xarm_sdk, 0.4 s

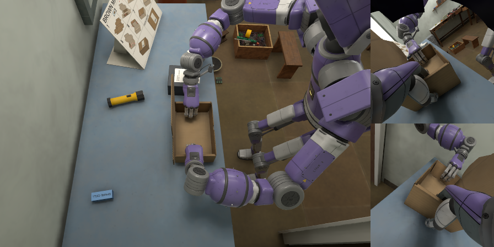R 494 -15 16, 0 3 -100, 2 100 3, 21, tips 15 28 125, 21 63 124, 4 65 124, -12 66 122. L 493 215 28, 0 -15 -99, 2 99 -15, 20, tips 16 -34 123, 21 -70 124, 4 -70 126, -13 -69 122. Base. Camera 576 529 948, -4 -46 -89, -100 3 4
right.set_servo_cartesian([494.3, -14.8, 15.9, 178.2, 0.2, 178.8])
right.set_gripper_position(190)
right.move_thumb(15.3, 27.9, 124.8)
right.move_index(21.1, 63.5, 124.2)
right.move_middle(4.2, 65.2, 124.5)
right.move_ring(-12.1, 65.8, 122.0)
left.set_servo_cartesian([493.4, 214.9, 28.0, -171.5, 0.2, 179.0])
left.set_gripper_position(180)
left.move_thumb(15.6, -34.4, 122.8)
left.move_index(21.1, -69.9, 124.4)
left.move_middle(3.9, -69.6, 126.1)
left.move_ring(-12.9, -69.4, 121.9)
base.move(0.0, 0.0, 0.0)

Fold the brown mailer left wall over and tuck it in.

right.set_servo_cartesian([492.7, -17.6, 6.4, 179.1, 0.0, 178.9])
right.set_gripper_position(221)
right.move_thumb(15.5, 28.8, 124.3)
right.move_index(21.1, 70.5, 126.2)
right.move_middle(4.3, 65.1, 124.9)
right.move_ring(-12.1, 65.8, 121.9)
left.set_servo_cartesian([494.1, 215.3, 28.1, -171.0, -0.1, 179.5])
left.set_gripper_position(29)
left.move_thumb(18.3, -60.5, 111.3)
left.move_index(20.4, -58.0, 121.6)
left.move_middle(4.6, -53.8, 120.4)
left.move_ring(-11.9, -64.4, 120.8)
base.move(0.0, 0.1, 0.0)
